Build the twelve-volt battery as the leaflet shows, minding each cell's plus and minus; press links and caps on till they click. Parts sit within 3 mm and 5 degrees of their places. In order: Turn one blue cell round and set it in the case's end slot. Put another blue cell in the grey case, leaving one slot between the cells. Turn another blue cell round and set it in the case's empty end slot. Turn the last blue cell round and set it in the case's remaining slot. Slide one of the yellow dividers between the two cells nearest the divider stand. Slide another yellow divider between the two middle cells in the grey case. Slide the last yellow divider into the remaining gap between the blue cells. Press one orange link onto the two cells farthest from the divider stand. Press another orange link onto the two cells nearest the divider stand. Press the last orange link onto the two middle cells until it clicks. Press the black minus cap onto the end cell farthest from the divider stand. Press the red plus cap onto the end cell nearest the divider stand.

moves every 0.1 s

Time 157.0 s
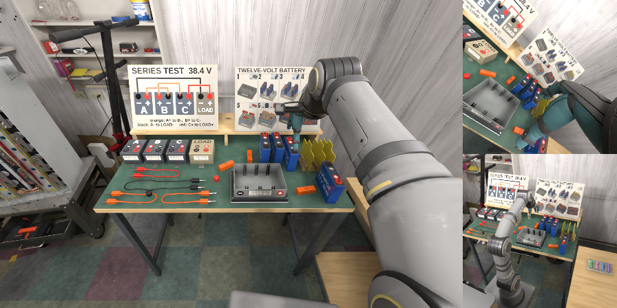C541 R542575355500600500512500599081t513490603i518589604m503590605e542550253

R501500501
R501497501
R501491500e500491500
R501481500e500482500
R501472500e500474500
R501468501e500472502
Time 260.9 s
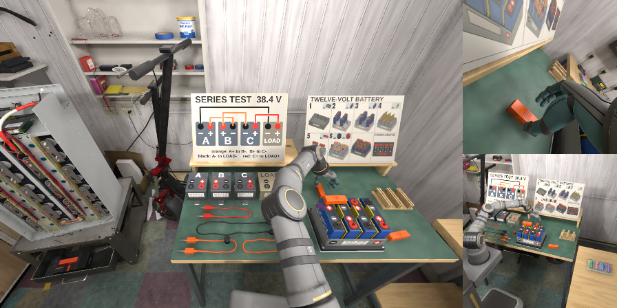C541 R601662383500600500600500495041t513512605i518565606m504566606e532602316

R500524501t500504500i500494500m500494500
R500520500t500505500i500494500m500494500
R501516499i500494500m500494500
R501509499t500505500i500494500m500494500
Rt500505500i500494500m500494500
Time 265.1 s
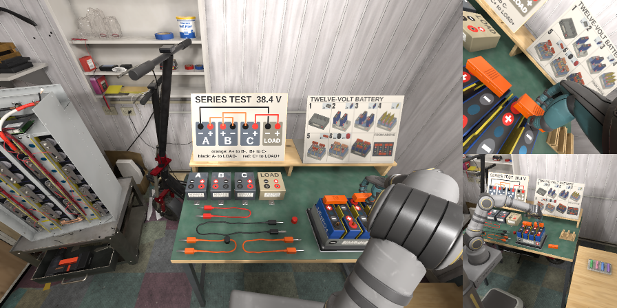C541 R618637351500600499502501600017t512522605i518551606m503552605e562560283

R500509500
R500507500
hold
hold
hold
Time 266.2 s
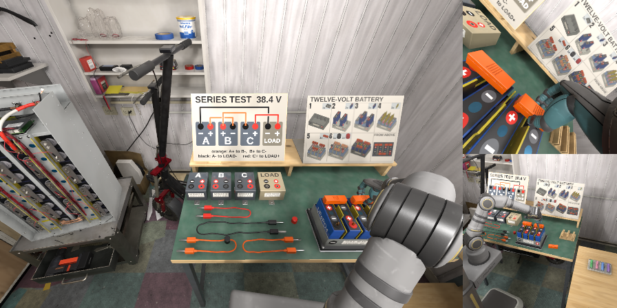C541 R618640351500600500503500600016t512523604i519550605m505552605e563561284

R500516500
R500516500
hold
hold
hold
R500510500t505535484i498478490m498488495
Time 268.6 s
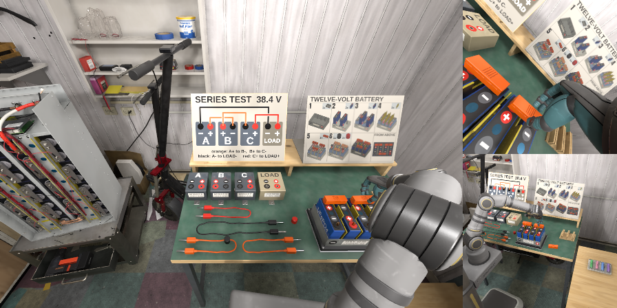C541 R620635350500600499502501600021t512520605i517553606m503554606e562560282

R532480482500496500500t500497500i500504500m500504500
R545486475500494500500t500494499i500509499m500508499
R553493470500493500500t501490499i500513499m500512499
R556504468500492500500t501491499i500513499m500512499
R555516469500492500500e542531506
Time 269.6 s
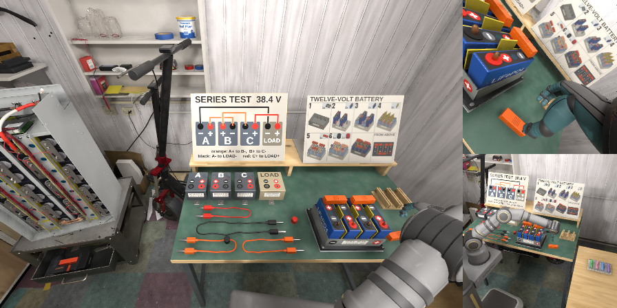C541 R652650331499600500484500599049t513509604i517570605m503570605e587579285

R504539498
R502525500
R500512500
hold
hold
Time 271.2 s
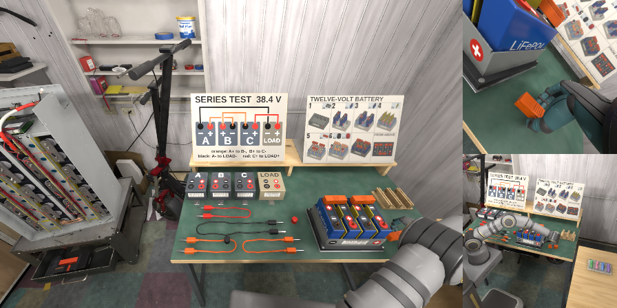C541 R653669331500600500484500599026t513519604i517558606m503558605e593589286

Rt500504500i500494500m500495500
Rt500504500i500494500m500495500
Rt500504500i500494500m500495500
Rt500499500i500499500m500497500
Rt500508498i500495498m500498499
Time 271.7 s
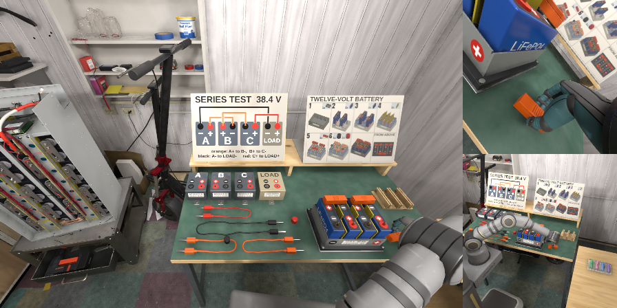C541 R653669331500600500484500599020t513520605i517553606m503553606e593589286

Rt501516495i500490496m500496497
Rt502522493i500487495m500495497
R500495500m500494497
R500487500i499487495
R499473500m500493498
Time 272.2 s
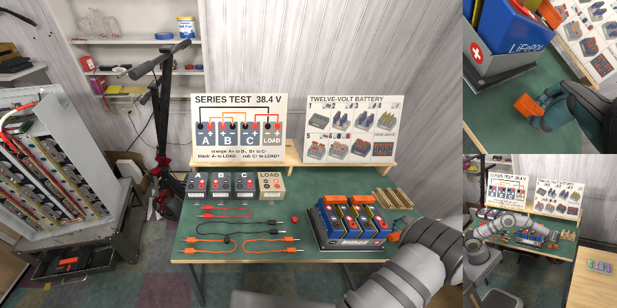C541 R653667331500600500484500599017t513523604i518552605m503553605e592588286

R497458500
R493445500500501500500
R487436500500503500500
R479434499500505500500e467458494
R468436498500506500500e459455492
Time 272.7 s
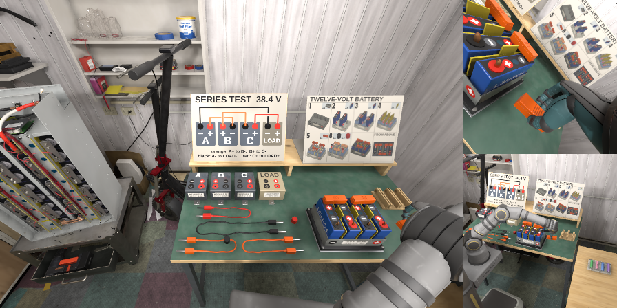C541 R648644331500600500487500599017t513523604i518552605m503552605e585576284

R457446497500507500500
R445459496500507500500
R436474495500507501500
R429487494499506501500
R429497494499506501500
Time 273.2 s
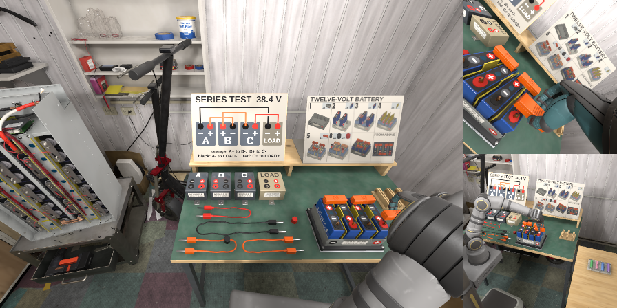C541 R624630329500600500497500600017t513523604i518552605m503552605e563557274

R432504495499505500500
R444509496500504500500
R462515498
R480515499
R492510500
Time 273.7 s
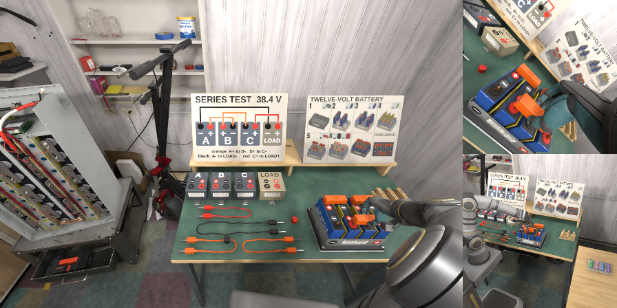C541 R606634328501600500502500600017t513523604i518552605m503552605e551551262

R498504500
hold
hold
R502502503
R502504504499501501500
R502507504
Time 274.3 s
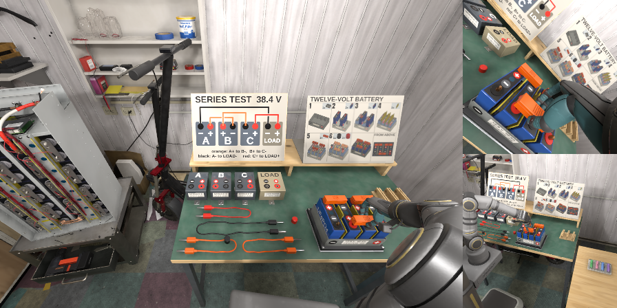C541 R606635328500600500502500600017t513523604i518552605m503552605e552551262

R501509502
R500510501
R500509500
hold
hold
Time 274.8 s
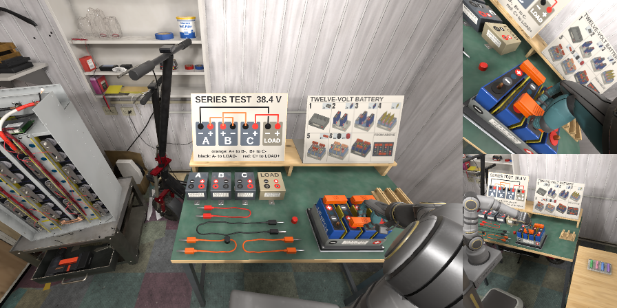C541 R606639328499600499503501600017t513523604i518552605m503552605e553552265

hold
hold
R500502501t503530487i499480491m501490495
R500504501t504537481i499475487m501487493
R500508501t505538480
R501510500t505538480i498474487m501486493
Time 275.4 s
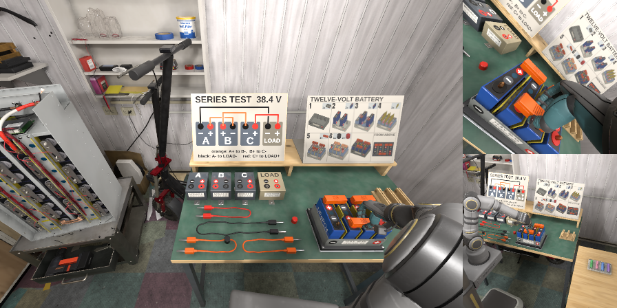C541 R606640329500600500503500600016t513523604i517551605m503552605e553552265

R501513500
R501516500
hold
R500515500499500500500
hold
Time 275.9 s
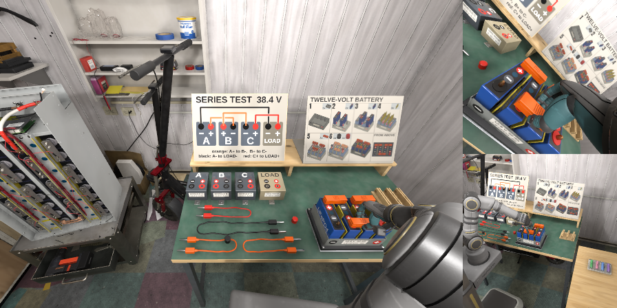C540 R606641329500600501503499600015t514523604i519551605m505551604e554552267

hold
hold
R500510500t503533485i498478490m499489496
R500506500t502526490i498483493m499492497
R500503500t501519495i499488496m499494499
R501501500t501514496i500491497m500496499
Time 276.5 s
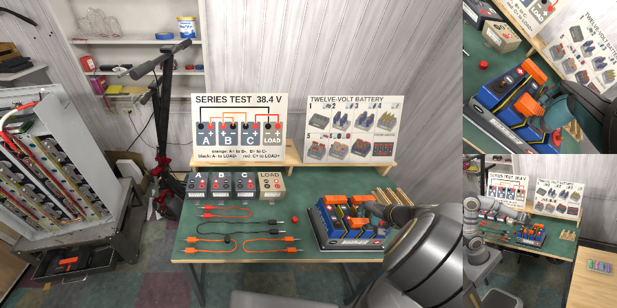C541 R606640329500600500503500600017t513522604i517551605m503552605e554552266

R501501500t501511497i500493498m500497499
R501501500t501509498i499494498m500497499
R501498500t500508499i499495499
R501495500t500507499m500498500
R501495500t500506499i500496499
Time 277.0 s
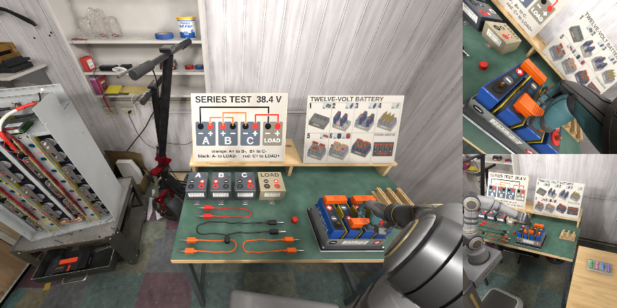C541 R606640328500600499503501600018t513521605i517552606m503553606e553552265

hold
Rt500505499
hold
Ri500496499
Rt500505499
R500496500t500502500i500498500m500499500
R500493500t500501500i499500500m500501500
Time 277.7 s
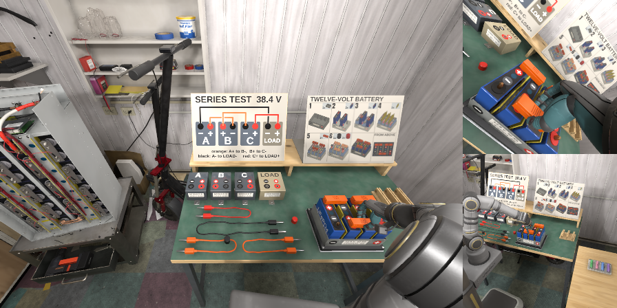C541 R606639329500600500503500600020t513521605i518553606m503553606e553552264

R495486500500498500500t500499500i500501500
R488480500500495500500t500498500i500502500m500502500
R473478500500489500500t500497500i500502500m500502500
R455481500500481500500t500495500i500507500m500507500
R440487500500474500500t500491499i500512499m500511499
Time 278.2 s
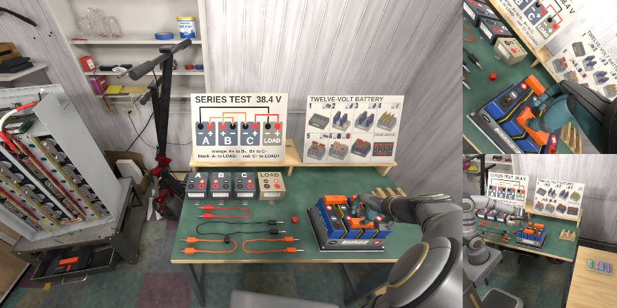C541 R596631329500600500489500599028t513517605i517557606m503558606e549551258

R432493500500467500500t500489499i500514499m500513499
R429498500500463501500t500493499
R428500500499460501500t500497500
R429501500499458501500
R431500500500457500500
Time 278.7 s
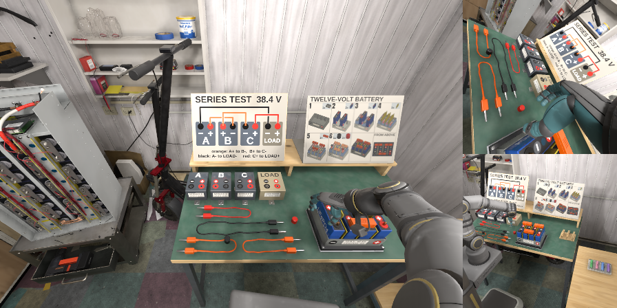C541 R567630328501600500439501579048t513509604i517569605m503569605e545550251

R433500500500456501500
R434500500500456501500
R434501500500456501500
R434502500500456501500
R433504500500457501500
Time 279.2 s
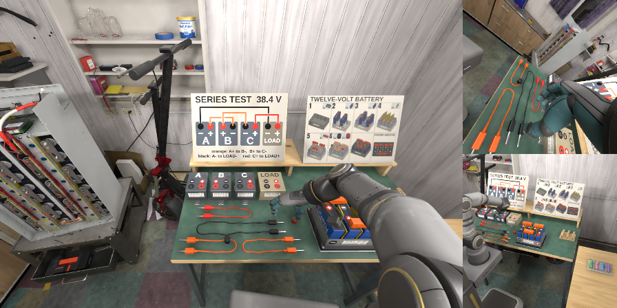C541 R539630328501600500404501527048t513509604i517570605m503569605e545550255

R432507500500457501500
R431512500500458500500
R432518500500460500500
R435526500500463501500
R440535500500467501500
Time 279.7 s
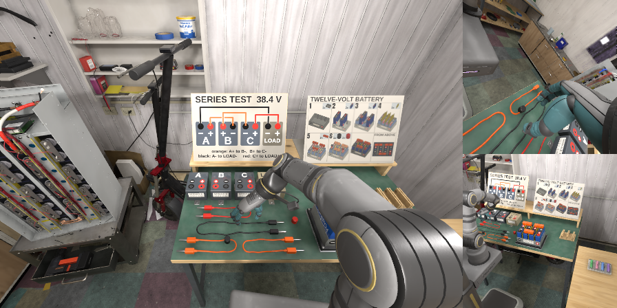C541 R510637328501600500405501469048t513509604i517570605m503569605e542552269

R450544500500474501500
R462551500500482500500
R476550500500490501500
R487542500
R495528500
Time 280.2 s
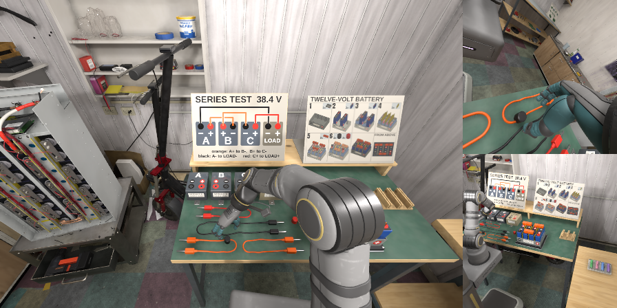C541 R497657328500600500414500450048t513509604i517570605m503569605e537559286

hold
hold
hold
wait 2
R501507499t500504500i500497500m500497500
R501514498500501499500t500506500i500495500m500495500
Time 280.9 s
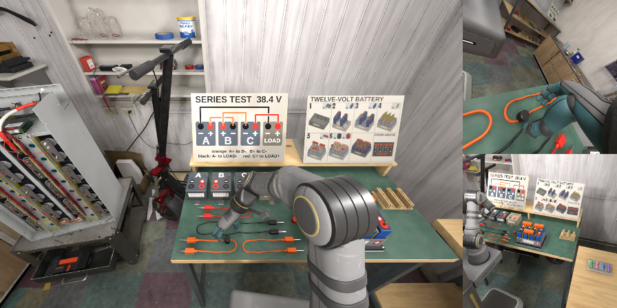C541 R497659328500600500414500450047t513510604i517569605m503569605e536561288

R501521498t500506500i500495500
R501523499t500505500i500495500m500495500
R501520500t500504500i500495500m500495500
R501515500t500504500i500495500m500495500
R501508500t500504500i500496500m500495500
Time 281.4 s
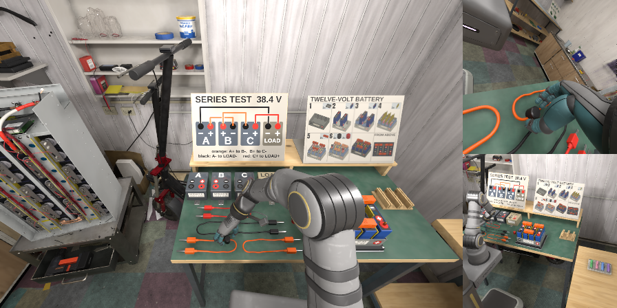C541 R497668327501600500413501451032t513517604i517561605m503561605e536564293

Rt500504500i500496500m500495500
Rt500504500i500496500m500495500
Rt500504500i500496500m500495500
Rt500504500i500496500m500495500
Rt500505500i500496500m500495500
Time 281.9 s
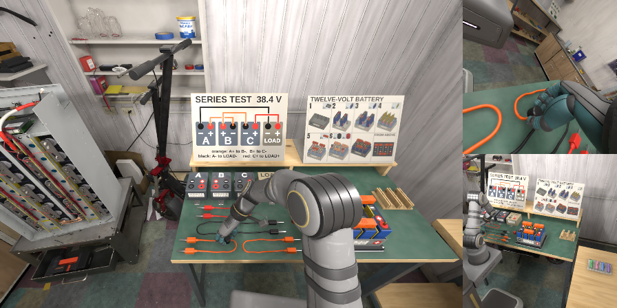C541 R497669327501600500413501451020t513522605i517556605m503554605e536564293

Ri500496500m500495500
Rt500499500i500496500m501500500
Ri500495500m500501499
Rt500506499i500499500m500498499
Rt501512497i500498499m500496499
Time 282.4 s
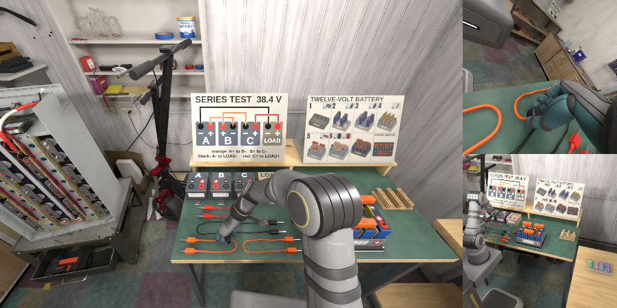C541 R497669327501600500413501451017t513522605i517551606m503553605e536564293

Rt501510498i500499499
R501498500i500497499
R501495500i500496498m500495498
R501490500t500507498
R501485501
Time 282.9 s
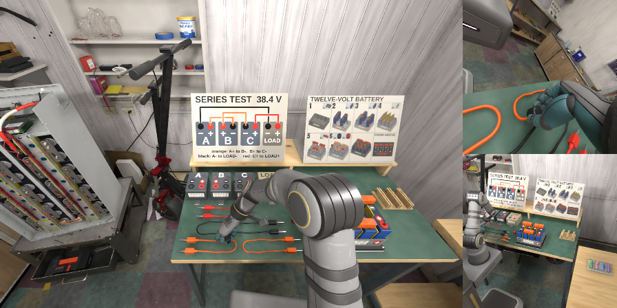C541 R497667327501600500413501451015t514525605i518552605m503552605e536564292

R501481500
R500477500
R500477500
R500484500
hold
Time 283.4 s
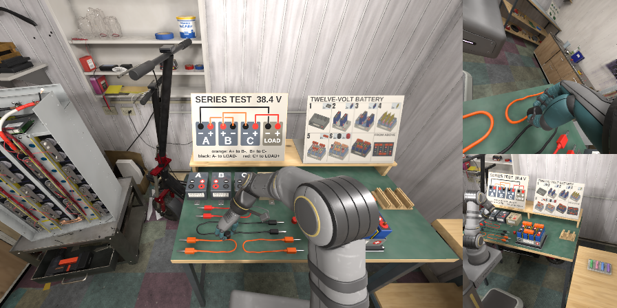C541 R497659327501600500413501451015t514525604i518552604m503552605e537560288

hold
hold
R502491500
R504481500
R510465501500503500500
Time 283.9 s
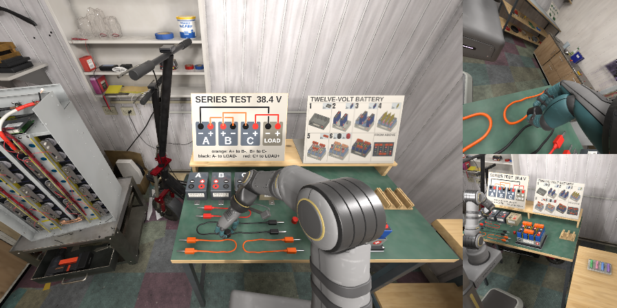C541 R497655327501600500413501451015t514525604i518552604m503552605e537559286

R518455501500506500500
R533450501500512501500
R547453500500516501500t499508498i500497500
R560461500499521500500t499510497i500496499m501495498
R567470500499523500500t499511497
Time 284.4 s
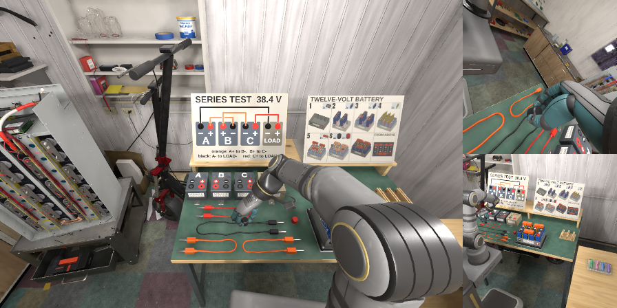C541 R514637328500600500405500469014t513525604i518552605m503552605e542553272

R571480501499526500500i499495499m501494498
R573488501500527500500
R574494501500528500500
R575497501500528500500
R575499501499527500500t500509498i500496499
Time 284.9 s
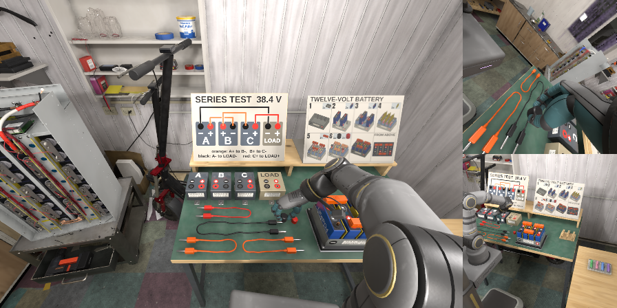C541 R544632328499600500400499509014t513525604i517552605m504552606e546551263

R575500500499527500500t500510497i500496498m500494497
R575500500499525499500t500509498
R574500501500524499500t500511497
R572500501500521499500i500496499
R567502501500517499500
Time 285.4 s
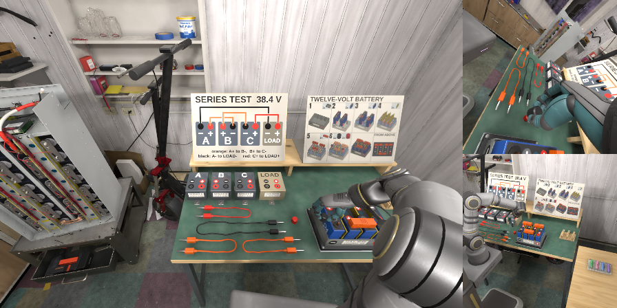C541 R575632328499600500409499542014t513525604i518551605m504552605e551552267

R552505500500512499500
R535509501500507499500
R517508500
hold
R502501500
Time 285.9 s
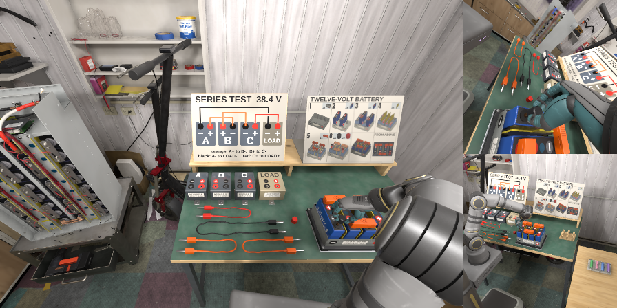C541 R587635328500600500413500550014t513525604i518551605m504552605e556555273

hold
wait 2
R499501500501500502500
R499503499502500504500
R499506498e501502505
R500508499e500502506
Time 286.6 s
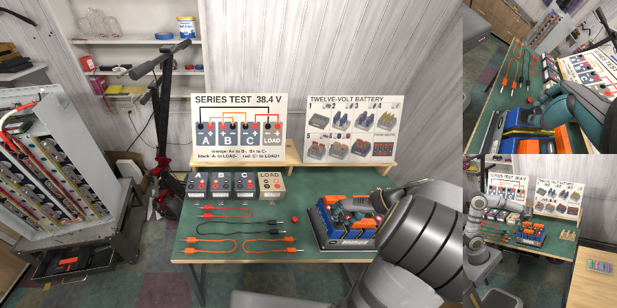C541 R586636327497600501413496550014t513525604i518551605m504552605e557555274

R500510500
R500509500
R500507500t501511497
R500503500
hold
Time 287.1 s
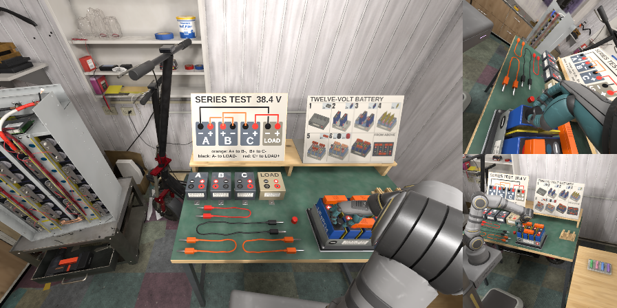C541 R586639327497600502413496550014t513525604i518551605m504552605e557556275

Rt501508498i500498499m500495498
hold
hold
R500502500t501515495i499493498m500492497
R500504501t502525490i499486495m500489495
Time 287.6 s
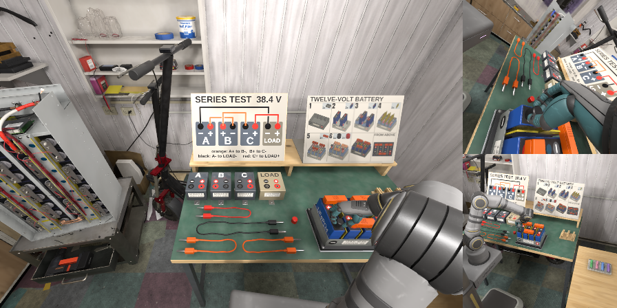C541 R586639327497600502413496550013t514525604i517551605m503551605e557556275

R500508500t502529487i499483493m501488494
R500511500t502526489i500485494
R500514500t501527488i500485494
R500516500500500500500t502530486i499483493m500487494
R500515500t502534482i498480490m500487495
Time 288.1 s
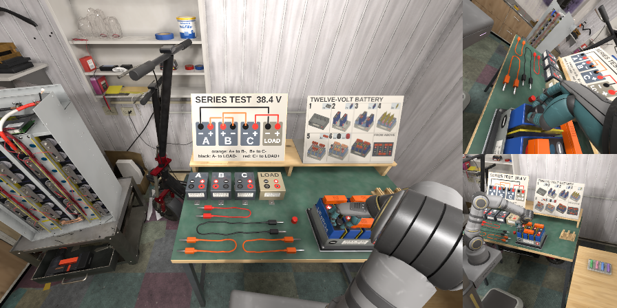C540 R586642328496600502413496550010t516527604i518549604m503551604e558556277

Rt503536480i498480490
R501511501
hold
hold
R502508502t501529486i500484493m501489497
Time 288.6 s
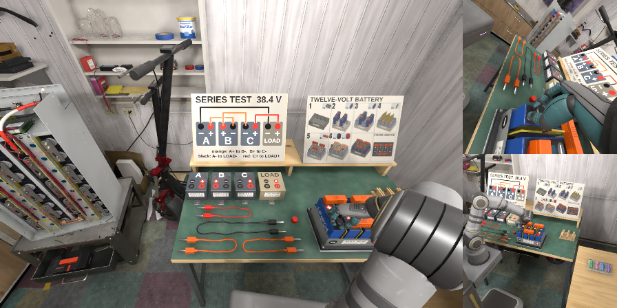C540 R586642328496600503413496549010t516527604i517549604m503551604e558556277

R502505502t499522491i500489496m500492498
R502502501t498515495i501494498m500495499
R501501501t497511497i501496499m500496499
R501501501t497509498i501497500m501497500
R501501501t497507499i500498500
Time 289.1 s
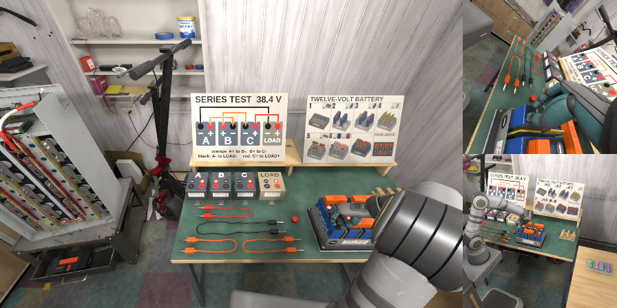C541 R586641327496600502413496550012t516526604i518550605m503551605e558556276

R501498501t498506499i500499500m501498500
R501495501t498505498
Rt498504498i500500499
Rt498504499
Rt498503499i499499500
hold
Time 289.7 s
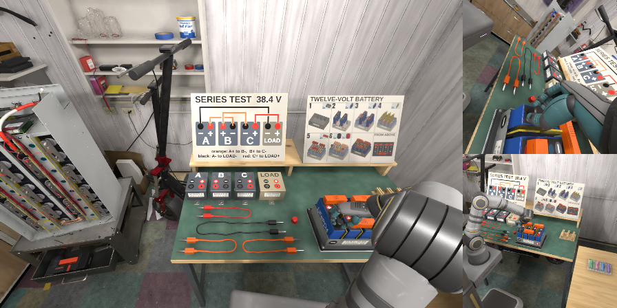C541 R586640327497600502413496550014t516525605i518552605m504552606e558556276

Ri500499500
hold
R500497501t499502500m500499500
R500493500t501500500i499500500m499500500
R500485501t500499500i499501500m500501500
R499476502500501500500t500499500i500502501m500502500
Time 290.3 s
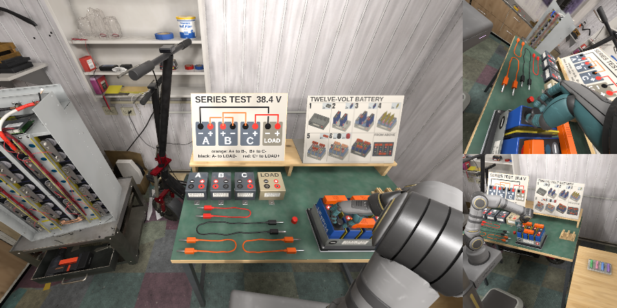C541 R586638327497600502413496550017t516523605i517552605m503553606e557556275

R489474510500505500500t499498500i500503500m501502500
R473480523499512500500t499496500i500505500m500506500
R458492535499520499500t498490500i500510500m500510499
R450504542499526499500t498486500i500514500m500514499
R452520540499529498500t498489500
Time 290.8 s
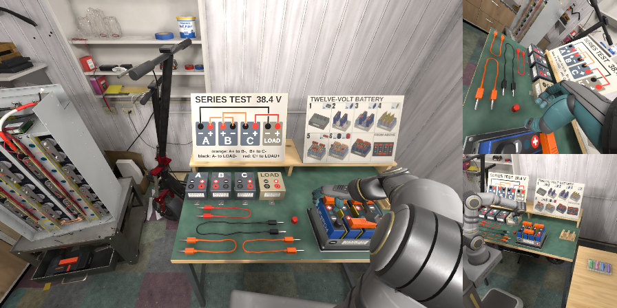C541 R573633339498600501427498568039t514513605i517564605m504565606e551553269

R460538534499530499500
R471552524499526499500i500503500
R482560515499518499500
R491556508499511499500t499500500
R497545503
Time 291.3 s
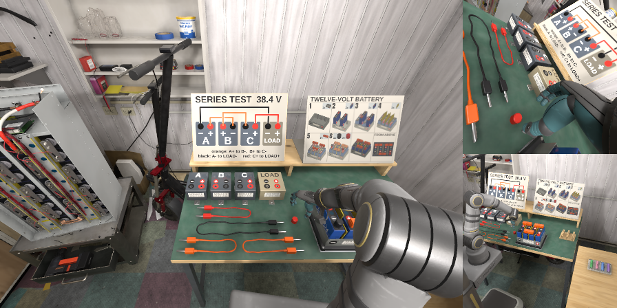C541 R563653347500600500450500586048t513509605i517569605m504569605e550554274

R499529501
R500515500501500500500
hold
hold
R501500500
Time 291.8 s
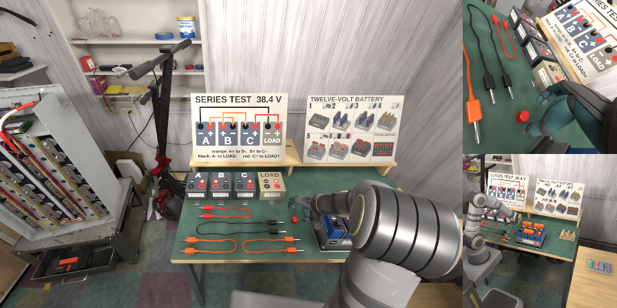C541 R562659347500600500450500587048t513509605i517569605m504569605e551556279

hold
R501501500t500502500i500497500m500497500
R501507500t500504500i500495500m500495500
R500514499m500495500
R500521499t500504500i500495500m500495500
R500523499t500504500i500495500m500495500
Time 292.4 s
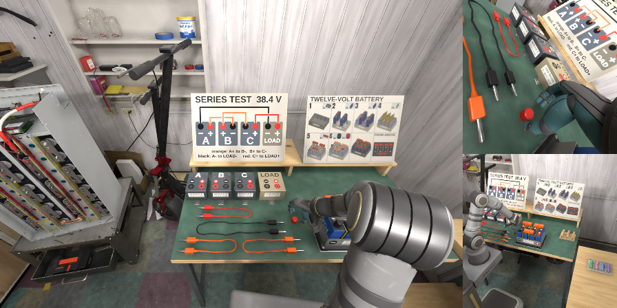C541 R563664347500600500450500587038t513513605i517563605m504564605e552557281

R500520500t500504500i500495500m500495500
R500515500t500505500i500495500m500495500
R501508500t500505500i500495500m500495500
R500504500t500505500i500495500m500495500
Rt500506500i500495500m500495500
